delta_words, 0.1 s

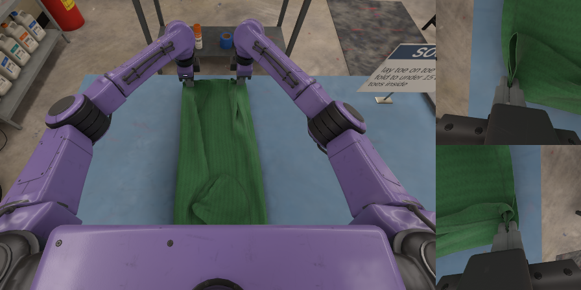R 88 545 557, 0 98 18, -2 -18 98, 4. L -107 545 548, 0 98 18, 2 18 -98, 5. Base. Head 0 63. Camera 1425, 0 89 45, 100 0 0

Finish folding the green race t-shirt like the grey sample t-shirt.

R up 1 away 2 tipaway 1 close 4 L up 1 away 2 tipaway 1 close 5 B500500500
